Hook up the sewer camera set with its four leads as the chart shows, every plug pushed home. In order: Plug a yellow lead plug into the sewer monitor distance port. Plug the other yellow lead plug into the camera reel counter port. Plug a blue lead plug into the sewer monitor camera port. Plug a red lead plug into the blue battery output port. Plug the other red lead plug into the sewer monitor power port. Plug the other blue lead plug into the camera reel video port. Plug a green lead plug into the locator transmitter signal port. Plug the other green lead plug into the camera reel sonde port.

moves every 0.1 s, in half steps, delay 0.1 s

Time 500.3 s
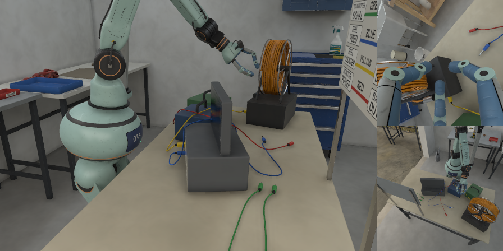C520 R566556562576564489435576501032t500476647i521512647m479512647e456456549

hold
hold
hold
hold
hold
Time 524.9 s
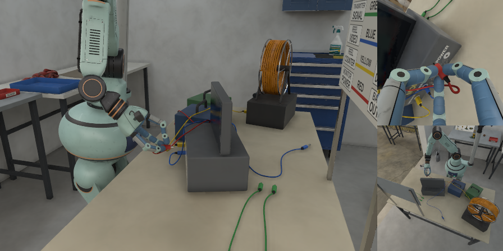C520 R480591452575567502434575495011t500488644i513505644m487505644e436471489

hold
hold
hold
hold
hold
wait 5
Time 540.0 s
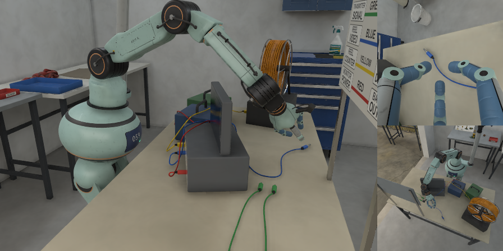C520 R594600494560569541445573459032t500476647i521512646m479512646e496504505

R538550584506498496500
R538552575506498496500
R536550559
R532544538
R521526518
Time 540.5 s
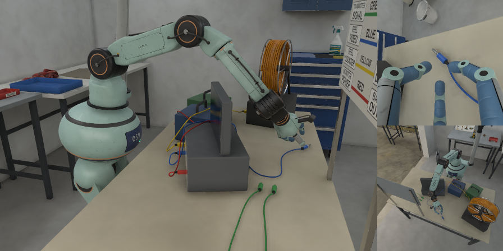C520 R603612512561566544447575461032t500476647i521512646m479512646e503513511

hold
R500500500
hold
R504500502
R518500510500498500500
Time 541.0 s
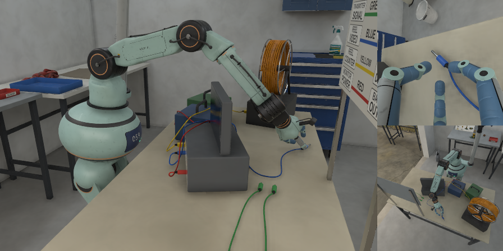C520 R605614513561566544447576462032t500476647i521512646m479512646e505517512

R530500517500496500500
R527506518500494500500
R520508515500494500500
R512512507
R507514503
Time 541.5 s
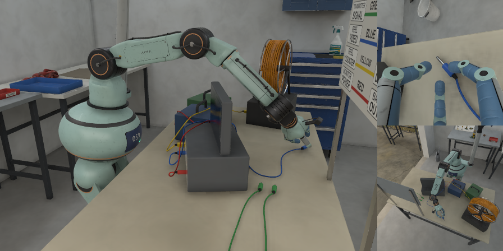C520 R611615517559566547448575459032t500476647i521512646m479512646e507523513

R502520501
R500524500
R501522498
R500518500
hold
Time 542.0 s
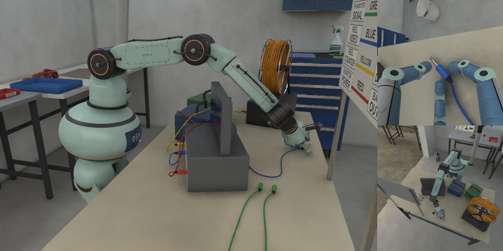C520 R611621517559566547448575459032t500476647i521511646m479511646e508528513

Rm501502501
R500504500i500502501
Ri500503501
Rt500506500i495500501m504500501
R502506501t500503500i498501500m502501500
R502508501t500505498i493498498m506498498
R500508500t500508497i489496496m511496496
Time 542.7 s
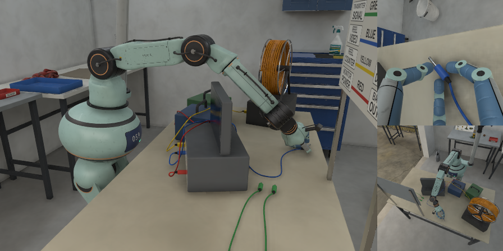C520 R611621517559566547449575459024t500479647i518509646m482508646e508529513

R500508500i490496496
R500506500
R500506500
R500506500
R502506501
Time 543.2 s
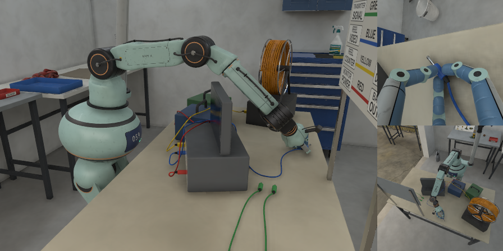C520 R611623517559566547449575459010t500487644i513504644m487504644e508530513

R501506503
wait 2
R502504501
R502494501
R499482502
R499472502
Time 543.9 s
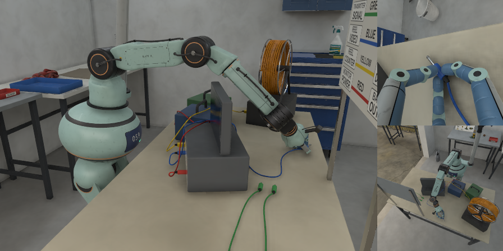C520 R611622517559566547448575459010t500487644i513504644m487504644e508530513

R500466500
R500460500
R500454500
R500468500
hold
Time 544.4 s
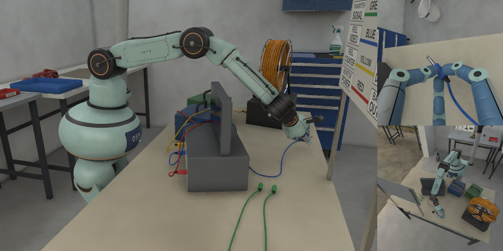C520 R611612518559566547449575459011t500487644i513505644m487505644e507522514

hold
hold
hold
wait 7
R485490520498510506500
R469478543496518514500
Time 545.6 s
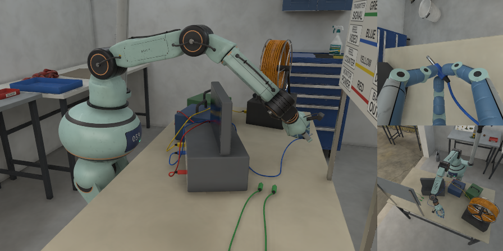C520 R611611518559566547448575459011t500487644i513505644m487505644e507521514

R454468561495524517500
R445470568494528519500
R440468570493530517500
R437468571493530517500
R434470574494530515500
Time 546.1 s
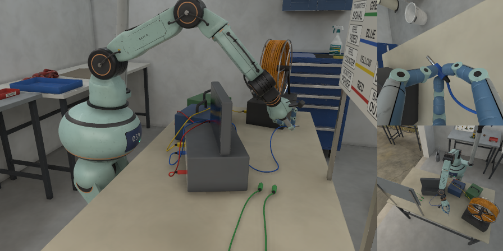C520 R599604532558576530430565470011t500487644i513505644m487505644e500496527

R433470576493532512500
R431472575493532510500
R428476576494530508500
R432482573493528506500
R438484569495528502500
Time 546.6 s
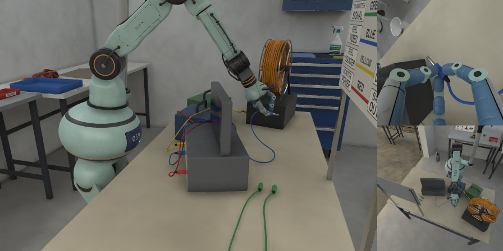C520 R580596551556583508418557489011t500487644i513505644m487505644e488478544

R444486576496530498500
R449486585496532494500
R456486592495532491500
R466486594496532490500
R477488595497532486500
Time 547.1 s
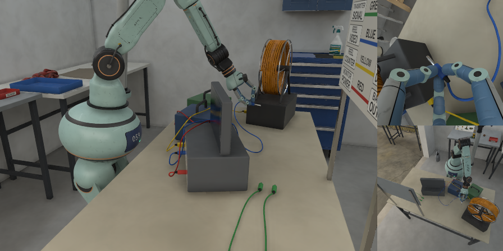C520 R565591572558580488420559510011t500487644i513505644m487505644e480472560

R483488595498530484500
R489494591498528484500
R498500582497524486500
R503506569498518488500
R504506556500514489500
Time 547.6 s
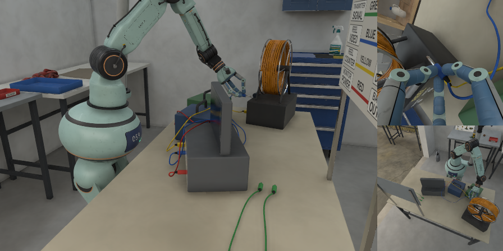C520 R561588597563571469435570529011t500487644i513505644m487505644e479478579

R503504534499510491500
R501502513
hold
hold
hold
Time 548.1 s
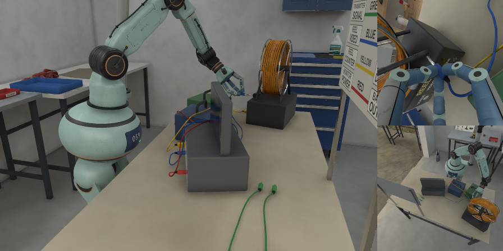C520 R562589605565567463442574533011t500487644i513505644m487505644e480483586

hold
hold
R513502490502500501500
R526506481503502499500
R532508477503502499500
R529508478503502499500
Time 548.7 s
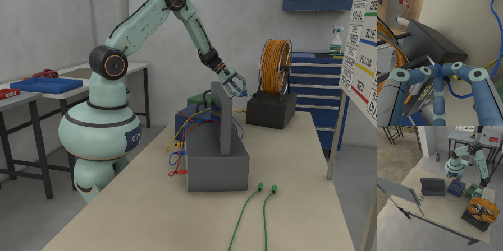C520 R565590602564567464442574534011t500487644i513505644m487505644e481483585

R523512482
R515516491
R508518497
R503518499
R500516500
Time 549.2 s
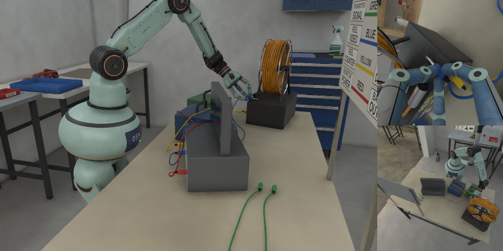C520 R570594599564567464443574536010t500487644i513504644m487504644e485486584

R500518500i495501499
R501518498t500502499i495503499m505503499
R501516498
Rt500501500i497504500m502504500
hold
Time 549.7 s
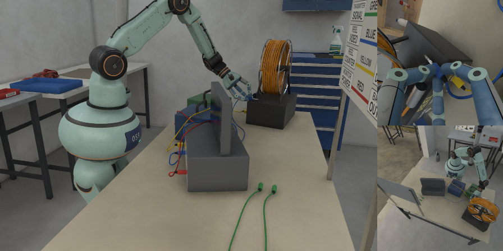C520 R570595599565567464443574535012t500484644i513502643m487502643e486487584

hold
R503504497m503503500
R502494496
R500492500501500503500i497502500m503501499
R497496503i497500499
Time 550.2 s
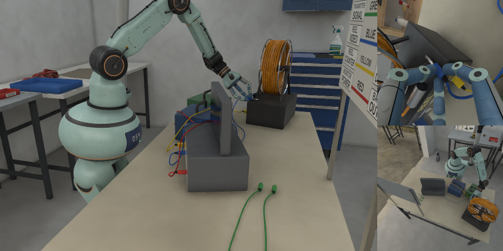C520 R570594599565567464443574535013t500485644i513505644m487506644e485487584

R495504502i497500499m503500499
R497512501
R500516500
R500518500
Ri498501500m502501500
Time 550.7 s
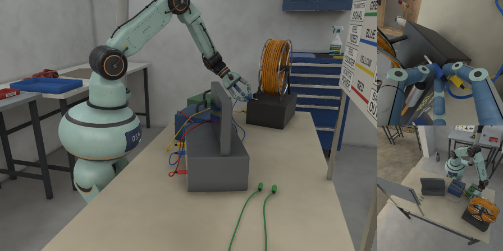C520 R569595599565567464443574536014t500483645i513505644m487506644e485487584

Ri499501500m501501500
hold
hold
R504510495i499499500m500499500
R506506496
R506502496
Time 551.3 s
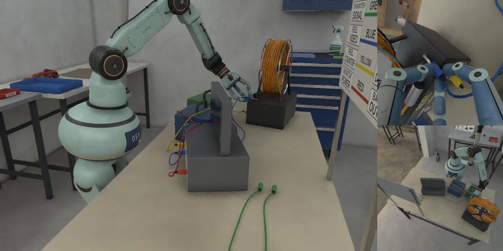C520 R569595599565567464443574535015t500482645i513506645m487506644e485487585

R506498496t500505499i499498499m501498499
R503490497
R501482498
R496476500t500503499i496497498m503498499
R491474507t500503499i494497497m505498498
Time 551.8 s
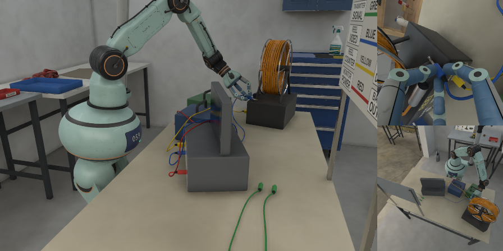C520 R570593599564568464442573536013t500486644i514506645m487505644e484486583

R477480518t500504499i493496497m506497498
R464488533497500501500i493496497m507496497
R464494554492498499500t500505498i492495496m508496496
R472500575486496496500t500506497i490495495m509496495
R488514589482496497500t500507497m510496495
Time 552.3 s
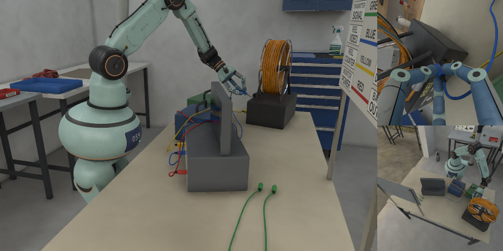C520 R563588606565567463442575533010t500487645i513504645m488504644e480483587

R507530590478494495500t500508496i489495494m511495494
R522552577475494492500
R529570560474496489500i488495494
R529578539473496486500i487496494m512496494
R525578524474496485500
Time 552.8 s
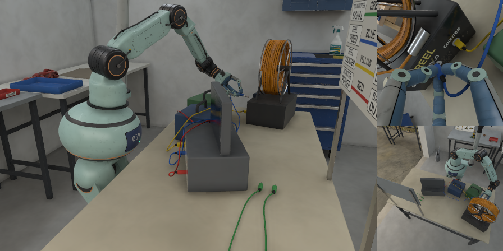C520 R566600628571552452447584512009t500488644i512504645m488504644e483512609

R519570512478496484500
R514556504484498487500
R509530499491498492500
R503510499
Ri487495493
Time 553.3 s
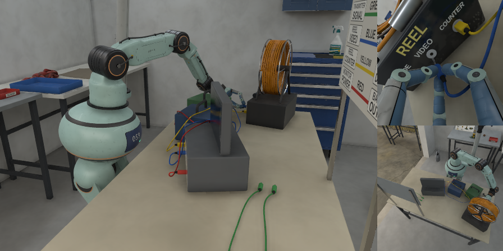C520 R570613631576536446455590498009t500488644i512504645m488505644e485530614

hold
hold
hold
hold
hold
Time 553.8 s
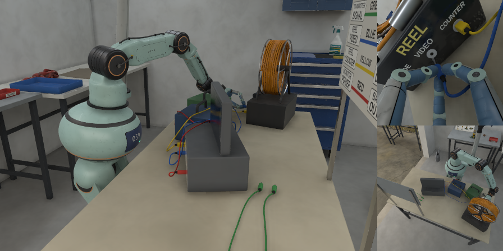C520 R570614630576536446456590497009t500488644i512504645m488505644e485530614

R503502497501506498500
R506502496503510499500
R509502495503508499500
R511500494
hold
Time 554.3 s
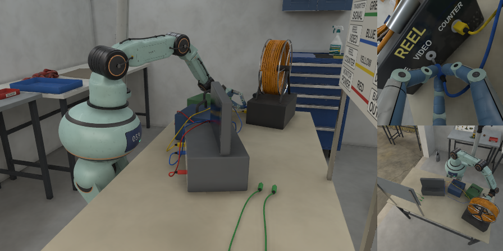C520 R571614630574536443457590501009t500488644i512504645m488505644e485533614

hold
hold
hold
hold
hold
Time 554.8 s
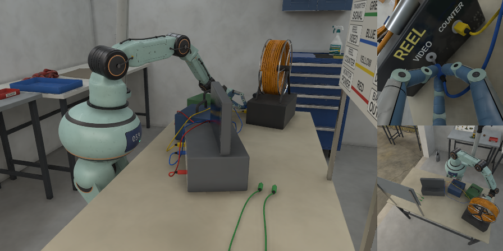C520 R572614629574536443457590501009t500488644i512504645m488505644e486533613

hold
R503500499498500499500
R506500496
R506500496
R506500496
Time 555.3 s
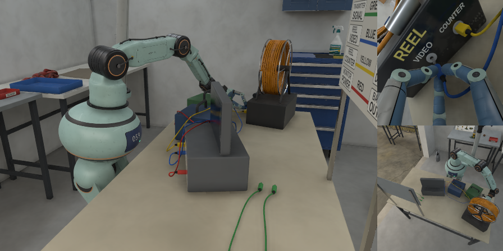C520 R573614629574535443457590500009t500488644i512504645m488505644e486534613

R506500496
R506500496
hold
hold
hold
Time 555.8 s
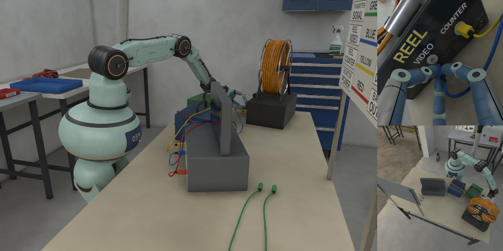C520 R574614628574535443457590500009t500488644i512504645m488505644e486534613

hold
R502500501t500514493i479491487m520491488
R505500498t500521487i471486478m528486479
R509500495i470485477m529485478
R509500493
R509500493
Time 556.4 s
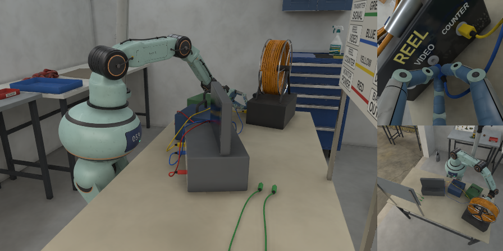C520 R575614627574535443457590500007t500490644i512504645m489504644e487535612

R509500495i470486477m529486478
R511500494
R515500491
R512500492
R509500495
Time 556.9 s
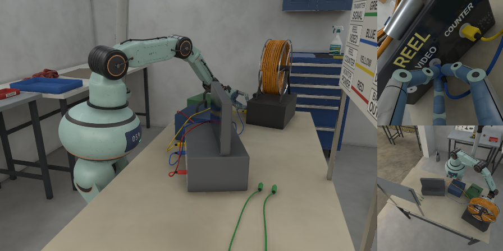C520 R577614626574535443457590500007t500490643i512504645m489504644e488535611

hold
hold
R509500493
R513500490
R515500489
R518500488
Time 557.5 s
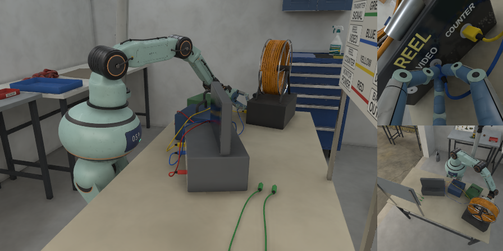C520 R578614626574535443457590500007t500491643i512505645m489505644e488535611

R521502487498500499500t500517489i470485476m529486477
R518502488
R513500490500500500500
hold
hold
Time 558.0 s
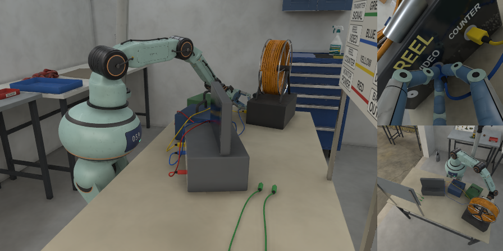C520 R580613625574535443457590500007t500491643i512505644m489505644e489536610

R504500495
R501500498
R497500501
R494500504t500513492i476489483m524489484
R494500504t500505498i491496496m509496496
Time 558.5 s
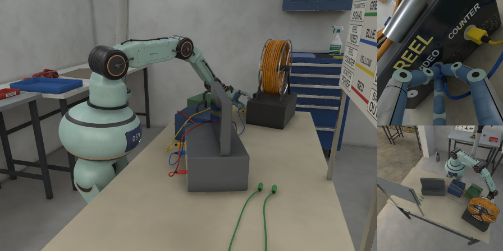C520 R580614625574535443457590500007t500490643i512504645m489504644e489536610

Rt500499500i501501500m499501500
R495498502t500498500i502502500m498502500
Rt500496499i504503499m496503499
Rt500492501i506505500m495505500
Rt500491502i505505501m494505501
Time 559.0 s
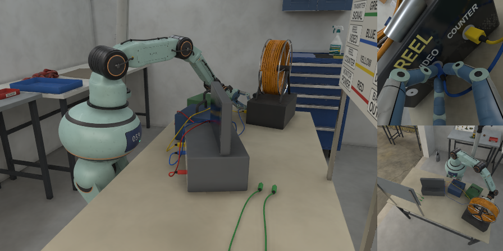C520 R579613625574535443457590500015t500486644i515506645m485507644e489536611

Rm496504502
Ri502502501
Rt500498501i501501501
hold
R499500502
hold
R497502501
R496500500
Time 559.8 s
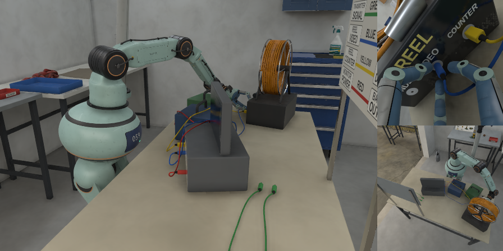C520 R579613626574535443457590500029t500478646i520511646m480511646e488536611

R497500501
R499500502
hold
hold
R480482516t500498500i501501500m499500500
R461462529501498503500
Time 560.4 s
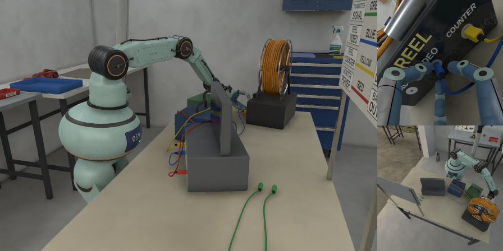C520 R578614626574535443457590500029t500478646i520511646m480512646e488536611

R460438522505494509500t500499500
R471424501510490517500
R480420470513486525500
R484424441514482528500
R481438416515480526500
